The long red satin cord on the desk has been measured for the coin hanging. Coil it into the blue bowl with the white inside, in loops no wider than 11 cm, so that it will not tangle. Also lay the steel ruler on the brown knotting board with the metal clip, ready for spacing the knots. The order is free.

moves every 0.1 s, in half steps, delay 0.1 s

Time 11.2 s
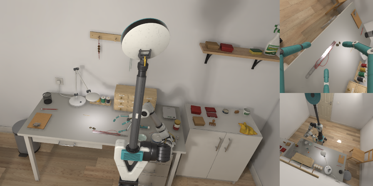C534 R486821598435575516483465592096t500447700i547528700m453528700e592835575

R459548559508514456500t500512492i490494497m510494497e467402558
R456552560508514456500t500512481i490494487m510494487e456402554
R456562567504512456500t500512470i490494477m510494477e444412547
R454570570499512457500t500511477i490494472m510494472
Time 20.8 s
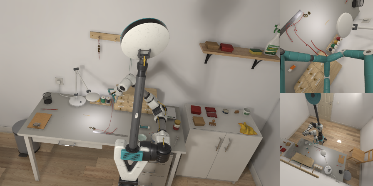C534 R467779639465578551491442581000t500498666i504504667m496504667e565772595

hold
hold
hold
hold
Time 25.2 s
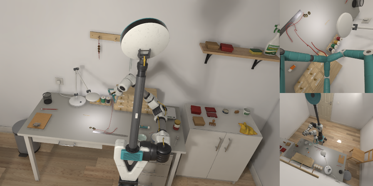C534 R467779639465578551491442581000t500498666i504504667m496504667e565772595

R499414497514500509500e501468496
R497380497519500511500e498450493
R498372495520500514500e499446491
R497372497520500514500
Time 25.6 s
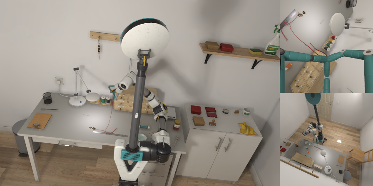C534 R466767639462573556493437578000t500498666i504504667m496504667e565767594

R499374497520500514500
R499372497520500514500
R498372495522500515500e501448485
R497372497522500515500e495452485
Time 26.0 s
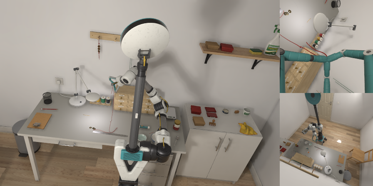C534 R466745640456563564499428570000t500498666i504504667m496504667e565757592

R497374497522500515500
R499374497521500512500
R500374496521500512500
R497372497520500514500
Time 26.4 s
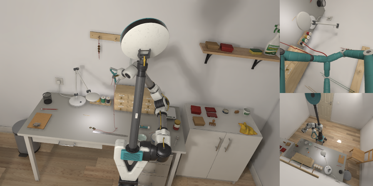C534 R466722640451551571505420560000t500498666i504504667m496504667e565747589

R497372497522500515500e491454479
R497372497522500515500e489458479
R497374497522500515500e487458478
R497374497522500515500e490456475
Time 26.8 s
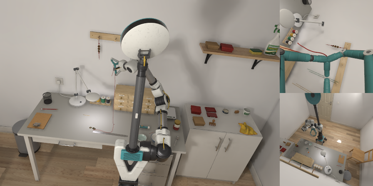C534 R466699640447538576512414550000t500498666i504504667m496504667e563738585

R498374495522500515500e486454474
R498372495522500515500e485452471
R497374497520500514500e482456470
R501376496520502514500e482456468
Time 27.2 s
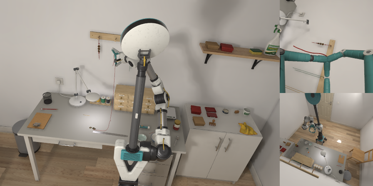C534 R466676641445523580519410540000t500498666i504504667m496504667e560729579

R508378495520502514500e487458467
R517384494521504512500e493462467
R523390489519504511500e495464468
R530400488517504511500
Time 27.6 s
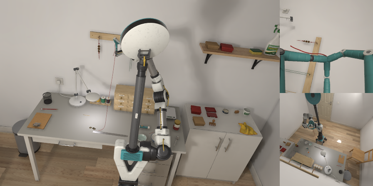C534 R467655640444510582527408529000t500498666i504504667m496504667e557721573

R539410487517506511500
R548422486514506509500
R555432484512508507500
R562444483511508506500
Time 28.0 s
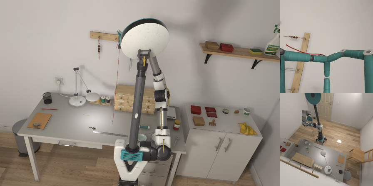C534 R474638639447498584533408519000t500498666i504504667m496504667e558715568

R567454480509510505500
R578466480507512505500
R583476478506514502500
R591486474502516501500e554504499
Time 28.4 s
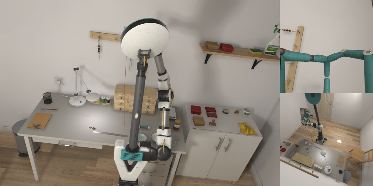C534 R486629637451492587537408513000t500498666i504504667m496504667e564712565

R600492473500516500500e558504498
R607496472500518500500e565506497
R614498470500520500500e569504492
R616498469500522500500e568504489
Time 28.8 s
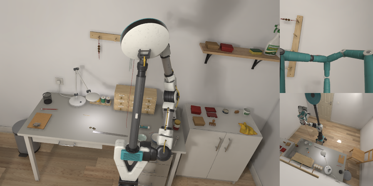C534 R504627633460491591539408508000t500498666i504504667m496504667e575713565

R618498470498524499500e566502484
R618498470498526499500e565502482
R616498469498526499500
R612498469500526500500
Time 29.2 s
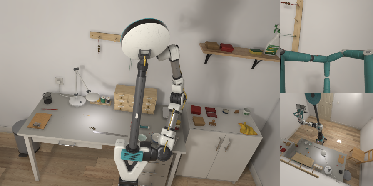C534 R527627629473491596540408503000t500498666i504504667m496504667e586713562

R606498474500524500500
R597498475500524500500
R590498476499522497500
R581498477499522497500e537504482
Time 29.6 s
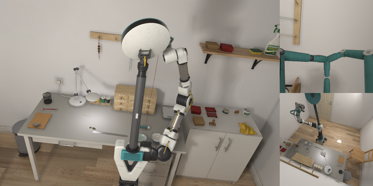C534 R547627625487491599540408497000t500498666i504504667m496504667e596713558

R577498478500520500500e533506485
R567498480500518500500
R562498483500516500500
R553496484500514500500
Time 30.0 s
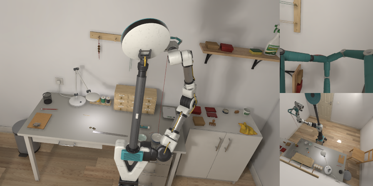C534 R562628621499491600539408492000t500498666i504504667m496504667e602713554

R546496485500514500500
R537498488500512500500
R530498490500510500500
R522498491
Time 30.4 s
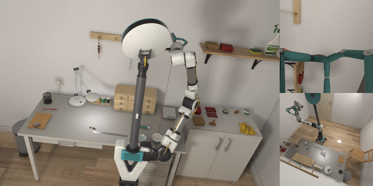C534 R572627619507491599538408489000t500498666i504504667m496504667e606713552

R516500491500504500500
R507512494
R501526496500502500500
R499544497
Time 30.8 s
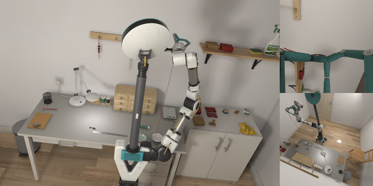C534 R576628618510491599538408488000t500498666i504504667m496504667e608714551

R499556497e536544522
R497558497
R497552497
R494532498
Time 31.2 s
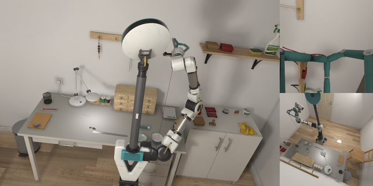C534 R577637618511491599538408487000t500498666i504504667m496504667e613720554

R495514496
hold
hold
hold
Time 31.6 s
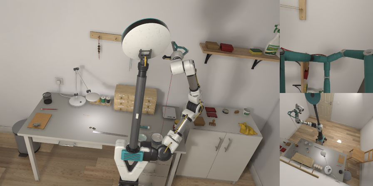C534 R577641619511491599538408487000t500498666i504504667m496504667e615723555

hold
hold
hold
R495496496
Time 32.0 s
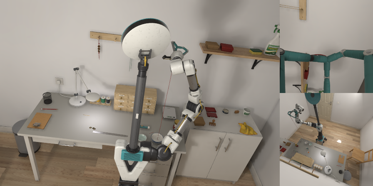C534 R576642619511491599538408488000t500498666i504504667m496504667e615722555

R493496495
hold
hold
hold
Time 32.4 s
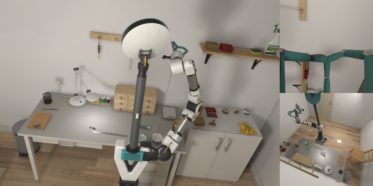C534 R576641618511491599538408488000t500498666i504504667m496504667e615722555

hold
hold
hold
hold
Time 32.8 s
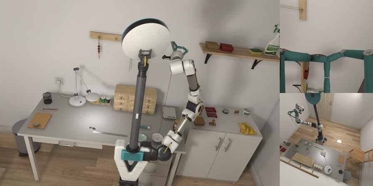C534 R576641618511491599538408488000t500498666i504504667m496504667e615722555

hold
hold
R502498501499500497500
R505498504500500496500
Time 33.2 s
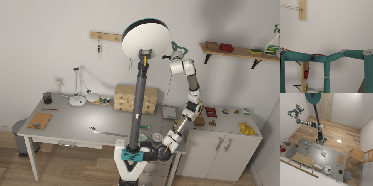C534 R576641618511491599538408488000t500498666i504504667m496504667e615722555

R498498506500500494500
R488496504500500494500
R479496494500502494500
R481496482498502493500e508494486
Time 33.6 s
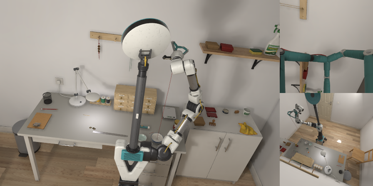C534 R576641620511491599535407488000t500498666i504504667m496504667e615723555

R497502475e522498474
R515510478496500494500
R521524495493500495500
R516538515491500495500
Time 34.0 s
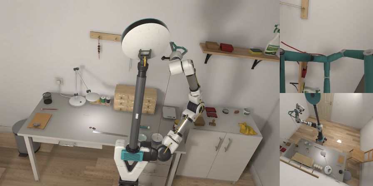C534 R575642617511492599532406488000t500498666i504504667m496504667e616721552

R500556523487500495500
R486570520482500496500
R473584503480500497500
R470592489478500496500e527518491
